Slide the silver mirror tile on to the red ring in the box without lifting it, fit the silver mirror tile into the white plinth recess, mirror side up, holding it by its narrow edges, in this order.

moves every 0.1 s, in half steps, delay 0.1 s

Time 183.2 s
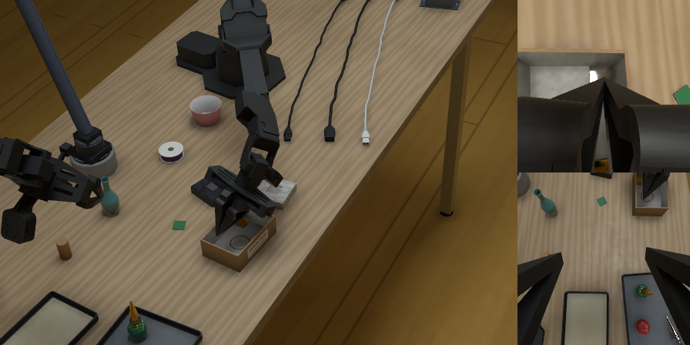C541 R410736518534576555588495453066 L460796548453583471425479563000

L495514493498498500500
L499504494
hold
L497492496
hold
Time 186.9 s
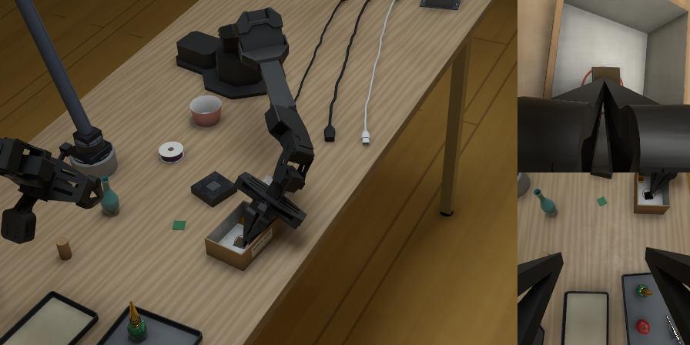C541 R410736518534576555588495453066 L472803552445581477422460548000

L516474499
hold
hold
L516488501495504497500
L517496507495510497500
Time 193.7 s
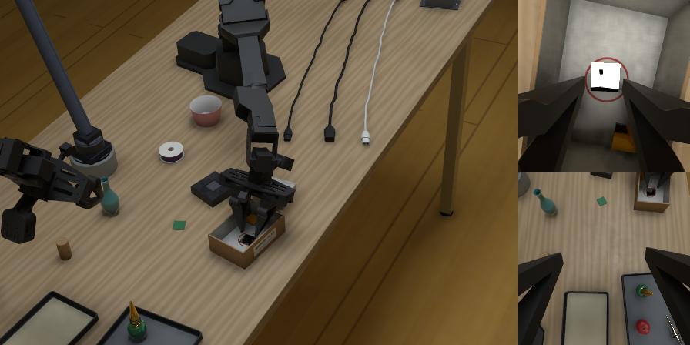C541 R410736518534576555588495453066 L475802555482594472413498550030

L495504495
hold
hold
hold
hold
L495490497496502501493
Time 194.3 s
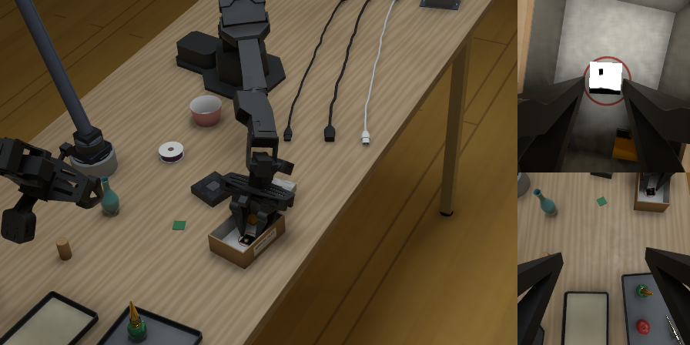C541 R410736518534576555588495453066 L475804555482594472413498550030

hold
L495490497
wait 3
L498454490494500499500
L499420484489500498500
L501398484487500498500
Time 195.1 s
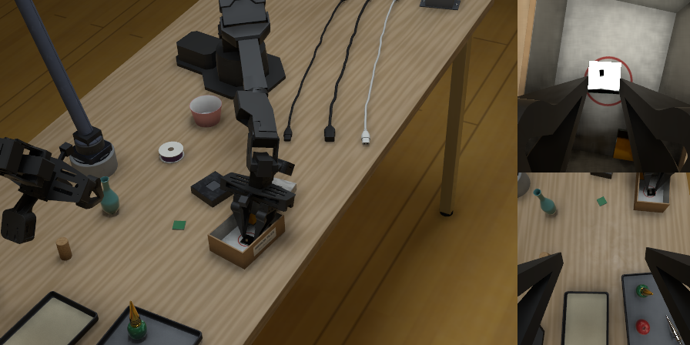C541 R410736518534576555588495453066 L475804555482594472413498550025

L502380486487500498500
L510374508493498497500
L519380537503496495500
L531398572513494494500
L540422603521492492500
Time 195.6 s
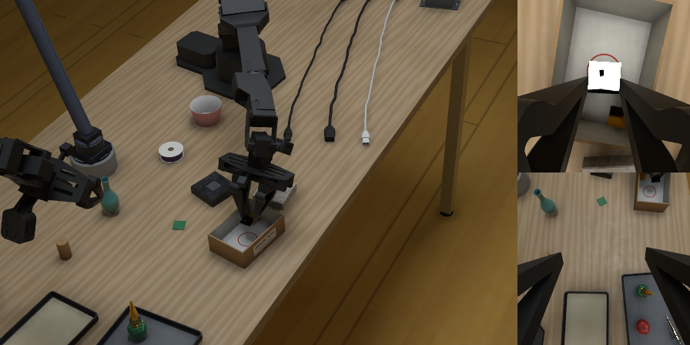C541 R410736518534576555588495453066 L476791558483595475413498549025

L545446622527490491500
L544460628529490491500
L542468625527492491500
L538474615525492492500
L534486590515496493500
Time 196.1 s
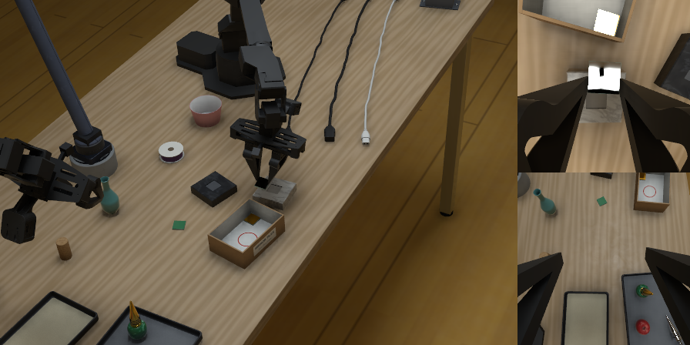C541 R410736518534576555588495453066 L484788582489599496410491543025

L529498560507498495500
L521512525
L515520495
L509516482
L507518483498500498500
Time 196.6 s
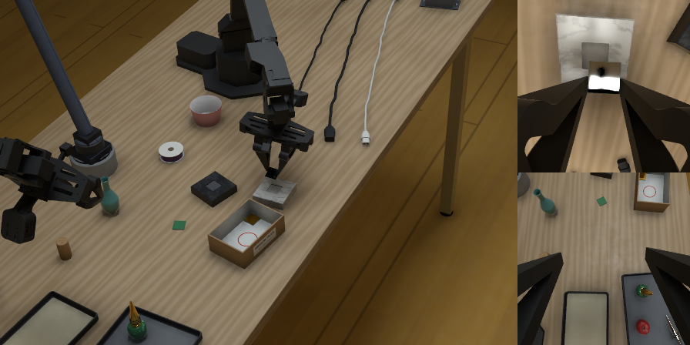C541 R410736518534576555588495453066 L488792591491600503409491541025

L506510485
hold
hold
hold
L500494486494500499500
L497500482494502501500
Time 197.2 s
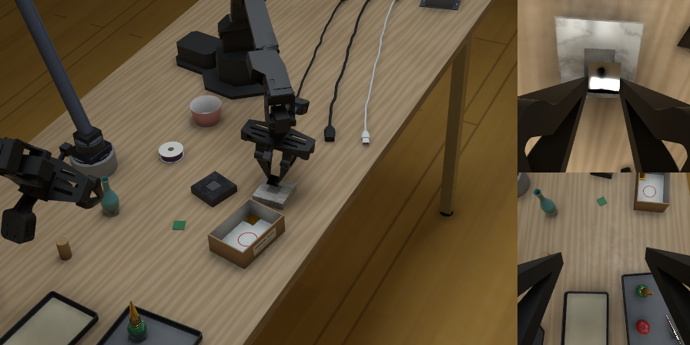C541 R410736518534576555588495453066 L488796590491600504409490541025

L495504481
L495504481
hold
hold
hold
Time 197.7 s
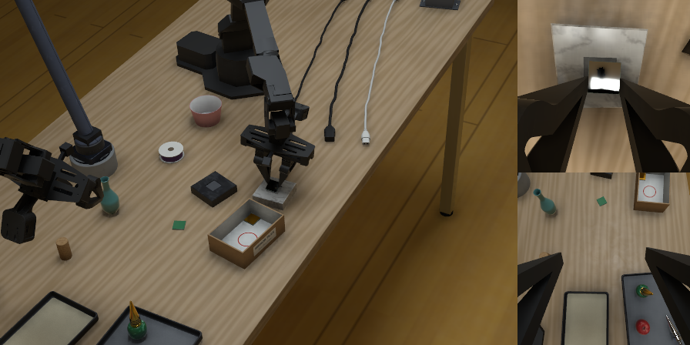C541 R410736518534576555588495453066 L488798589490599504410489542025

hold
L506486489
L512486488
L514486487
L516488487
L507490485496498501500
L501490484
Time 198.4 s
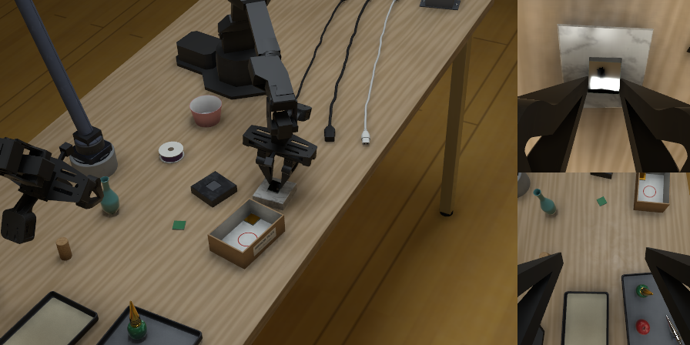C541 R410736518534576555588495453066 L489798589490599504410490542025

L499490482
L497490482
hold
hold
hold
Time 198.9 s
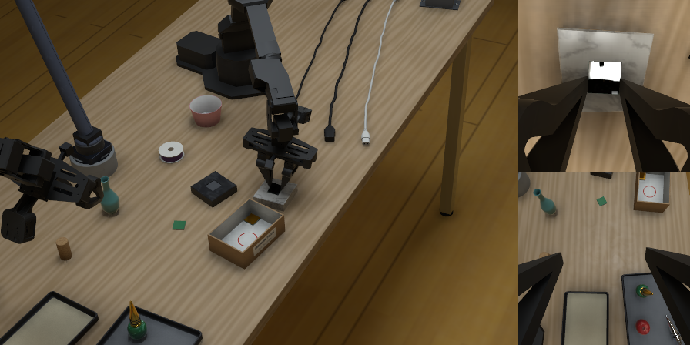C541 R410736518534576555588495453066 L489799587490599504410489542025

hold
L498488486
L497490484494498501500
hold
hold
L498488486
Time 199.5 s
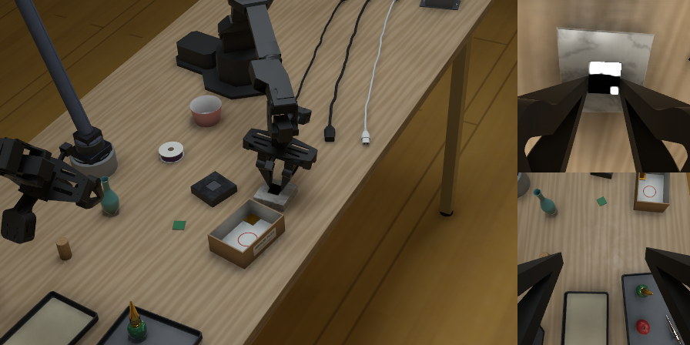C541 R410736518534576555588495453066 L489799587489599504410489541025

hold
L501482494496500499500
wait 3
L501482494496500499513
L500484490
L498488488
L498488486494500499500
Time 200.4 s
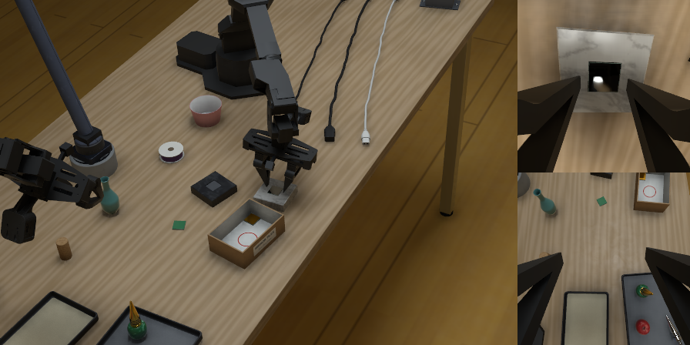C541 R410736518534576555588495453066 L489799587489599503409489541038

hold
hold
L500486490
L500468488494500499500
L500446488492500499500
L501436492488500500500
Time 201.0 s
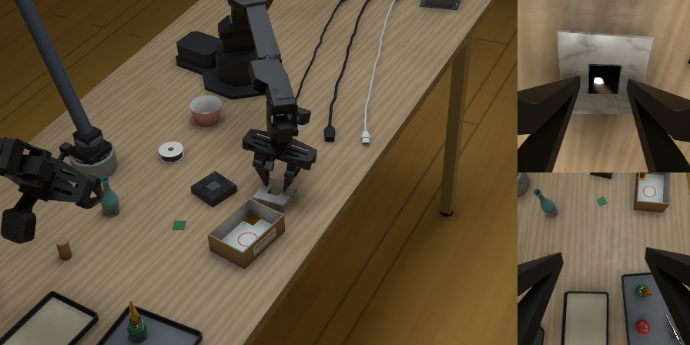C541 R410736518534576555588495453066 L488799587489599503410489541038

L503436493482498501500
L503430493474498502500
L505430495468498505500
L503422491461498507500
L500412488455496508500
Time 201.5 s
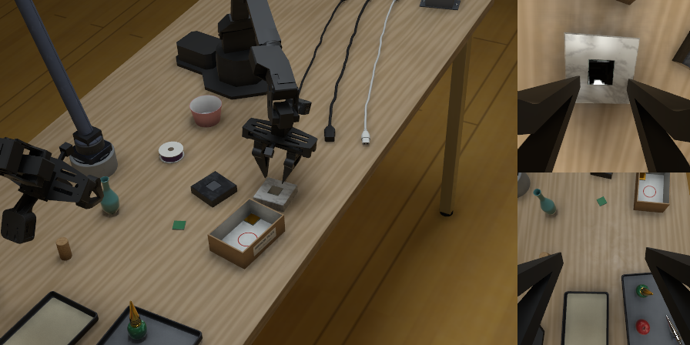C541 R410736518534576555588495453066 L488792587487599494410491542038

L495408485453496510500
L493406483451496510500
L493406483451496510500
L493406483451494510500
L495412483455494510500
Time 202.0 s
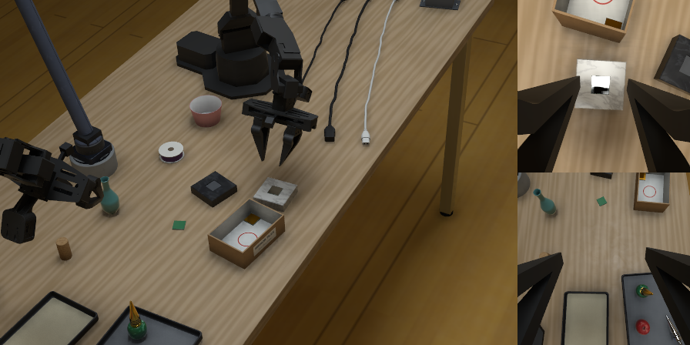C541 R410736518534576555588495453066 L487779584480592467410496543038

L496422487461496507500
L496438490472496505500
hold
L499464496488498500500
hold
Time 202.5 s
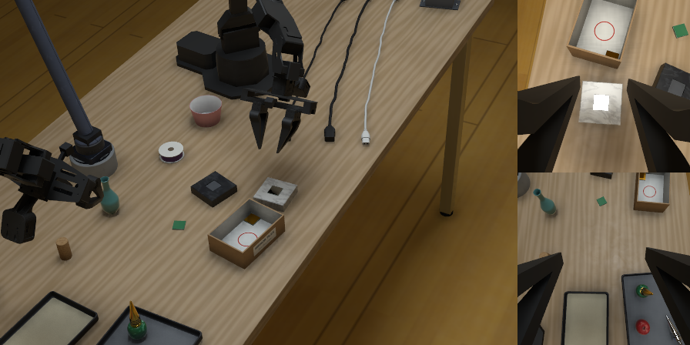C541 R410736518534576555588495453066 L486772583477584451409499541038

hold
hold
hold
hold
hold
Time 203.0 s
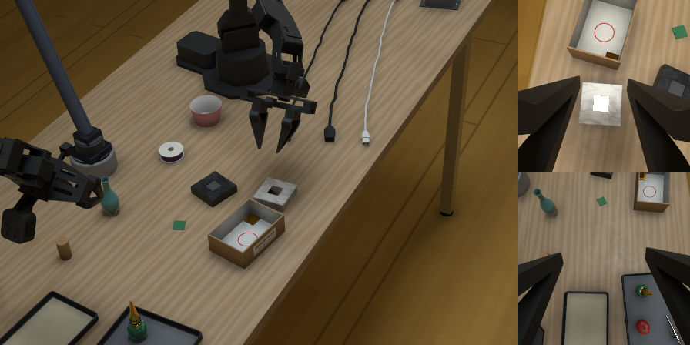C541 R410736518534576555588495453066 L486772582476584451409499541038

hold
hold
hold
hold
hold
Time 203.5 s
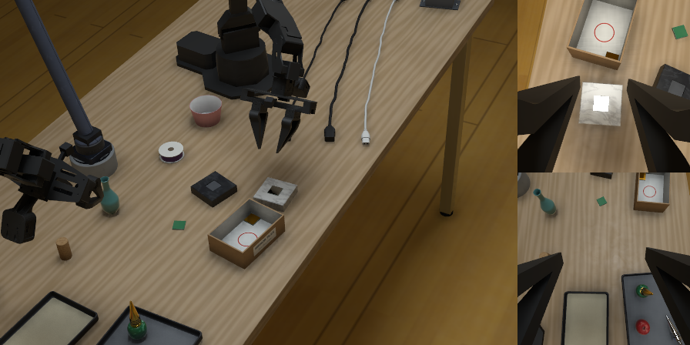C541 R410736518534576555588495453066 L486772582476584451409499541038

done
